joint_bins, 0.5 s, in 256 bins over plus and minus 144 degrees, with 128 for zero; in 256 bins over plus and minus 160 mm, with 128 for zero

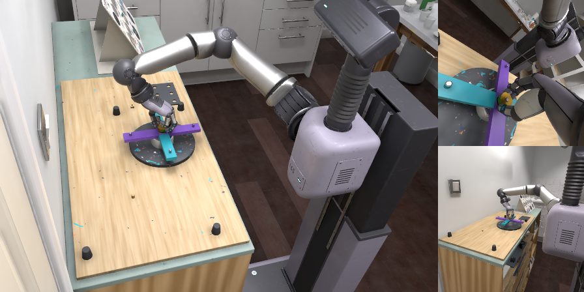R joints 128 53 43 80 -41 -108 -136, 424 -289 85, 0 0 -100, -90 45 0, 20, tips 13 23 104, 21 56 105, 4 56 105, -8 33 52. Torso joints 720. Base. Camera 620 656 898, -28 -69 -67, -95 30 9

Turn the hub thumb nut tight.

143 146 122 141 125 151 175 17 127 122 132 128 131 129 128 131 130 128 129 125 128 128 128 128
